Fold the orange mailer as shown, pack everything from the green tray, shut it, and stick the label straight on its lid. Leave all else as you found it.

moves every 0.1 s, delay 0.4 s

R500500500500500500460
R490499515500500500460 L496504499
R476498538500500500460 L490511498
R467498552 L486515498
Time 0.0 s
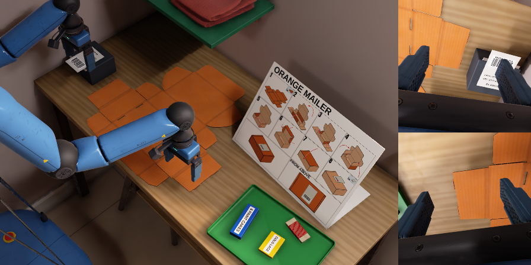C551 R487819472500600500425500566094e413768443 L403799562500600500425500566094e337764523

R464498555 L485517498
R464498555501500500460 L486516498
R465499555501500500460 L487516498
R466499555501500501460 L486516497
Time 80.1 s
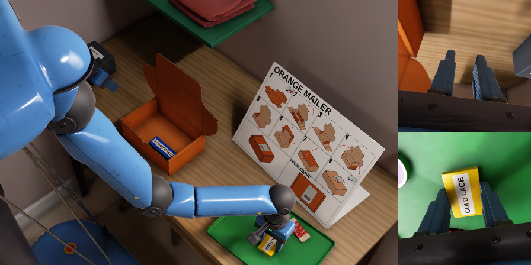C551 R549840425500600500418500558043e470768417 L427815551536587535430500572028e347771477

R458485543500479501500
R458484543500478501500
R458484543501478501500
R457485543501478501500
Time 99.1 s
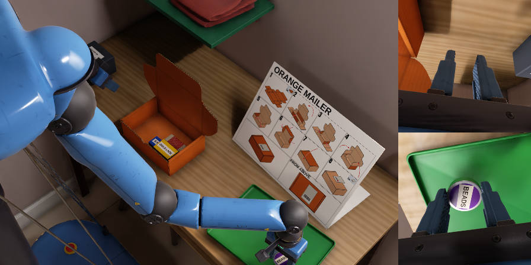C551 R553832409501600499422501563045e472767412 L427814551536587535430500572028e347771477

R460490550501492501500
R460491550501492501500
R460491550500491501500
R460492550500491501500
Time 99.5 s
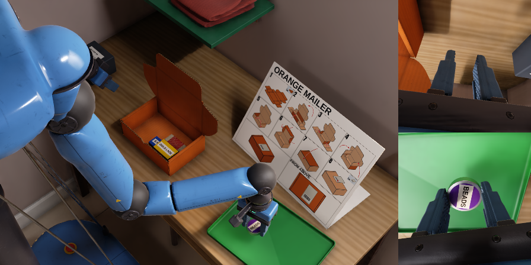C551 R535826431501600498415502553045e456772417 L427815551536587535430500572028e347771477

R460493550501492502500
R459493550501492502500
R459494550501492501500
R460495551501492501500
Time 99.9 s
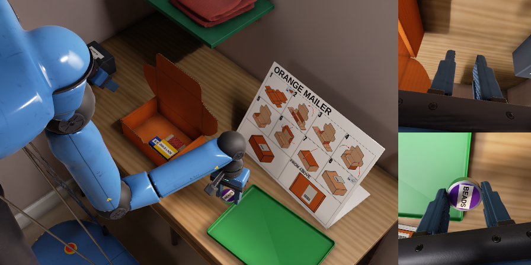C551 R518822453501600498409502542045e446773418 L427814551536587535430500572028e347771477

R460496551501492501500
R459497551501491501500
R460498551501491501500
R460499551501492501500
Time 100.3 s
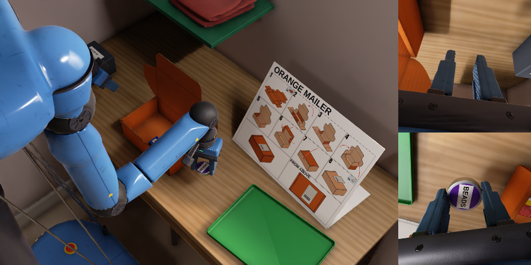C551 R500819474500600498405501530045e444773420 L427815551536587535430500572028e347771477

R460500551501492501500
R460501552501492500500
R461503552501492500500
R463503549501492500500
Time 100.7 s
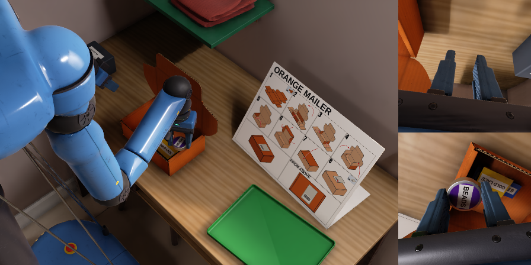C551 R482817496500600499402500518045e445772428 L427815551536587535430500572028e347771477

R477501530501495500500
R492500510501498500500
R499500501
hold
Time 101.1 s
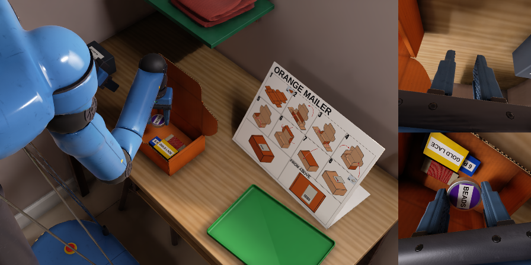C551 R464818518500600499400500506045e445769442 L427814551536587535430500572028e347771477

hold
hold
R500500501
R500500501
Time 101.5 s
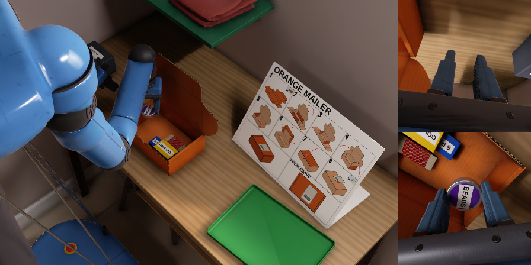C551 R458819526500600500400500501045e444767448 L427815551536587535430500572028e347771477

hold
hold
R500518500
R500536501
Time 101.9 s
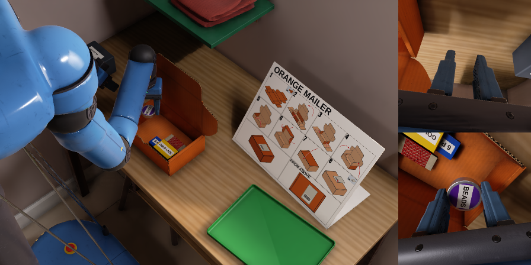C551 R458819526500600500400500501045e444767448 L427815551536587535430500572028e347771477

R500543500
R500540500
R500531500
R500520500
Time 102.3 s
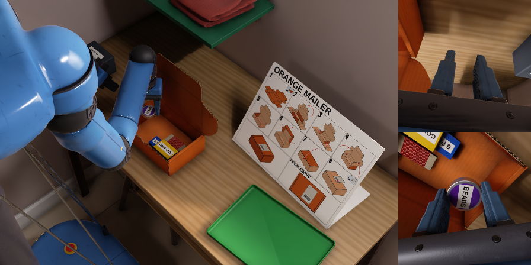C551 R459822526500600500400500501045e444767448 L427814551536587535430500572028e347771477

R500512499
R499507499
R499503500
R500501500
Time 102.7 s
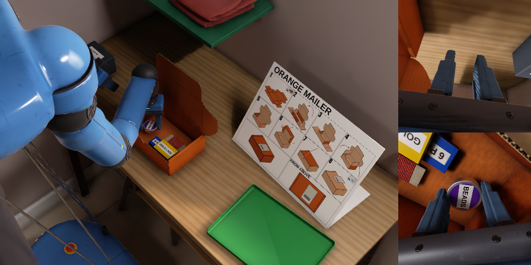C551 R459839527500600500400500501045e444766449 L427815551536587535430500572028e347771477

hold
hold
hold
hold
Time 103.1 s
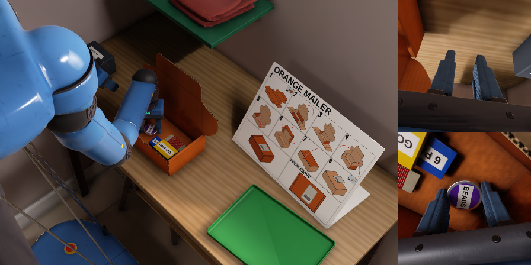C551 R458843526500600500400500501045e444766450 L427815551536587535430500572028e347771477

hold
R500499499
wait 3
R500500500500500500510
hold
hold
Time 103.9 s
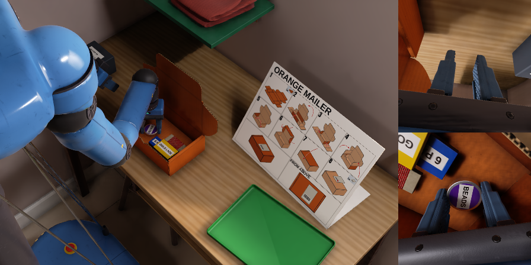C551 R459843526500600500400500501045e444766450 L427815551536587535430500572028e347771477

hold
hold
hold
hold
hold
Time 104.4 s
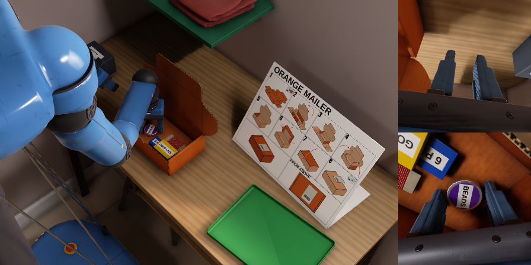C551 R459843526500600500400500501055e444766450 L427815551536587535430500572028e347771477

R499473500500500500473 L508500496501500498500
R500447499 L516501492503500496500
R503441497502502499500 L518501490504500496500
R507450494505505497500 L518501491504500496500
R517470485512512494500 L519501491504500496500
R528489476518519491500 L519501491504500496500
R532497471522523490500 L519500491504500495500
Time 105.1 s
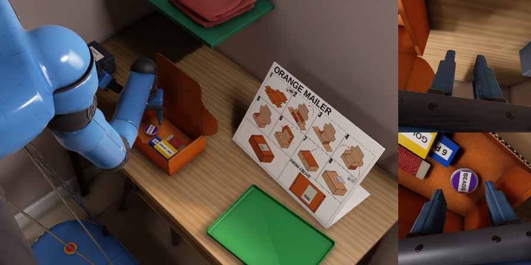C551 R459828526500600501400500501050e444767447 L432815549539584538430500572028e346771478

R533497471523524490500 L519500490504500495500
R534498470523524490500 L518501490504500496500
R535500470523523490500 L518501491504500496500
R539504470523523489500 L519501492504500496500
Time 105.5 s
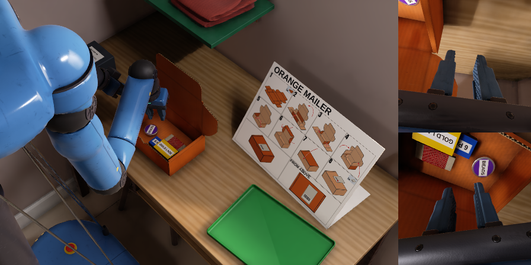C551 R468817519513597521403508524028e442772433 L440816545543579543430500571028e345771481

R539506471522522490500 L517501492503500496500
R524504481514513493500 L510500495502500497500
R507502493505504497500 L504500498
hold
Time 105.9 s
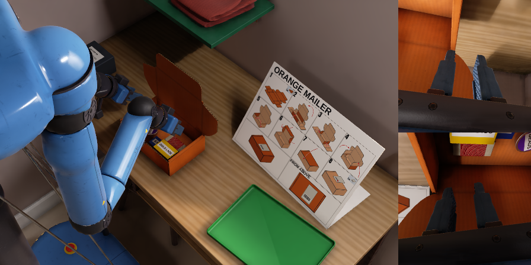C551 R483817506537582544419505558028e435774408 L449816541548573548430500571028e345772485

R500500501
hold
hold
R500513499
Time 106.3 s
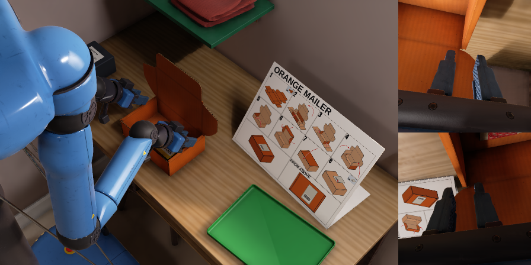C551 R491819499550571550430500571028e430772397 L453816539551570550430500571028e346772487

R499526498500501500500
R499535498
R499538500
R499531500
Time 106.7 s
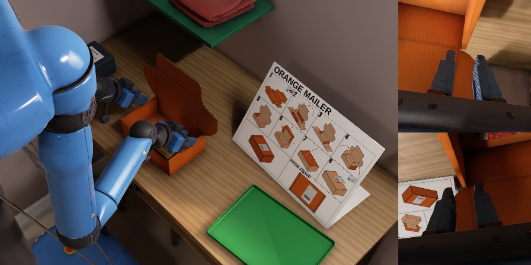C551 R491819500550571550430500571028e430772397 L453816539551570550430500571028e346772487

R499519499
R500509499
hold
hold
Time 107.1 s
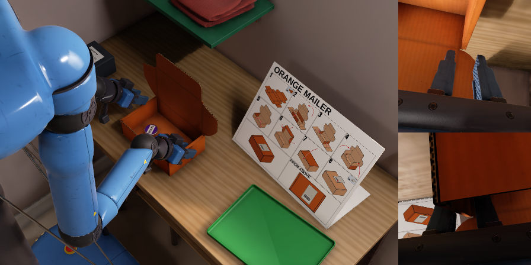C551 R491835499551571549430500572028e431772399 L452816539551571550430500571028e346772487

hold
R501505499501500499497 L483496516498503502497
L469492532498505503497
L477489539500507500500
